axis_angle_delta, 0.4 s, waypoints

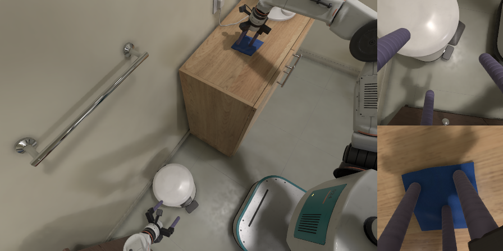R 699 -565 820, 27 0 -96, 50 -85 13, 59. L 583 332 472, 6 -56 -83, -92 -34 17, 116. Camera 423 212 1498, 31 -31 -90, -81 -58 -8

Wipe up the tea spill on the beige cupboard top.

right position: -4.8 -3.0 0.0; rotation: 0.21 0.98 -0.04 0.3; gripper: 5.9
left position: 0.0 0.0 0.0; rotation: 0.05 -0.95 0.31 0.1
